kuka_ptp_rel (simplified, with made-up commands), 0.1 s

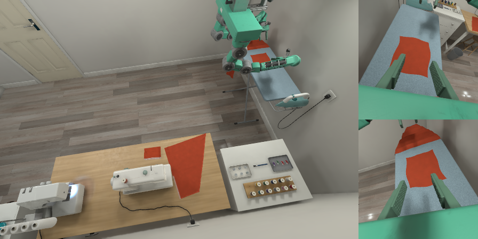R joints 13 -18 84 43 117 -145 157, 469 -144 315, 0 82 -57, 100 0 0, 60. L joints 14 -16 80 47 120 -148 160, 468 159 315, 0 -82 -57, -100 -1 0, 60. Torso joints 389. Base. Camera -586 -1260 1377, 2 47 -88, 99 -12 -4

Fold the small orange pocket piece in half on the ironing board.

R: PTP_REL {A1 0.01, A2 -0.14, A3 0.05, A4 0.07, A5 0.02, A6 -0.02, A7 0.02}
L: PTP_REL {A1 0.02, A2 -0.13, A3 0.06, A4 0.06, A5 0.04, A6 -0.05, A7 0.04}
SET_base({forward -0.4, left 2.7, turn_left 0.30})
